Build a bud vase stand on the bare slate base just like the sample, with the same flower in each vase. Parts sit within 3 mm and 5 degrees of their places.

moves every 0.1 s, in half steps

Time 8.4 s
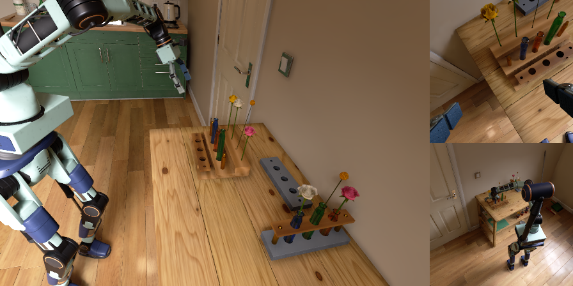C535 R477601495547588496492500400138e422521414

B506493506
B510488510
B514484513
B517480517
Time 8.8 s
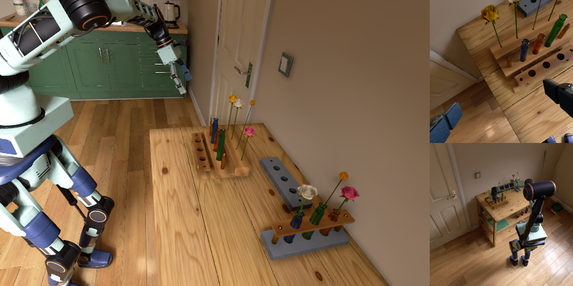C535 R478601494547588497494500400138e426521412

B520476520
B524472524
B527469526
B529467528
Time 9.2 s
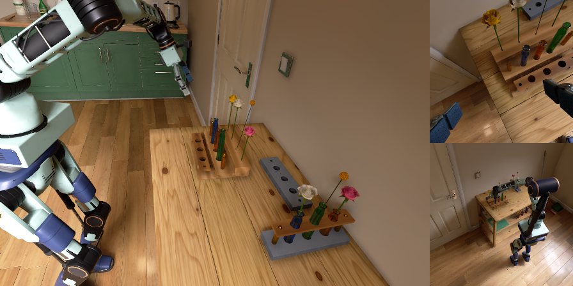C535 R482601490547588501501500400138e435521405

B529467528
B531465530
B531464531
B531464531
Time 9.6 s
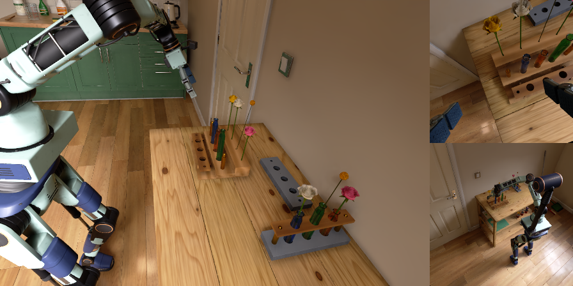C535 R487601486547588505510500401138e448521397

B531465530
B530466529
B528468527
B524472524
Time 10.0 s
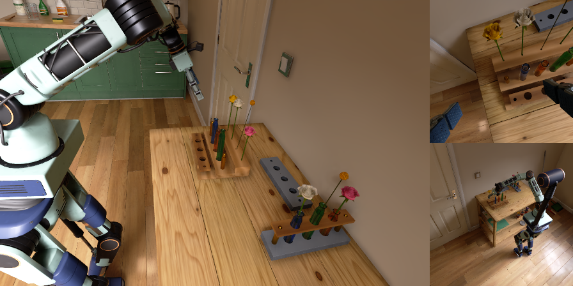C535 R492601483546588508518500402138e461521390

B522475522
B519478519
B516481515
B511486511
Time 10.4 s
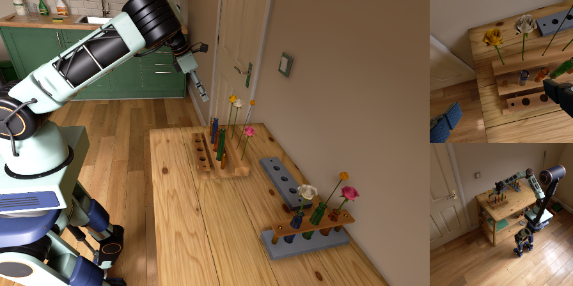C535 R496601480545588512525500403138e470521386

B508490508
B504495505
hold
hold
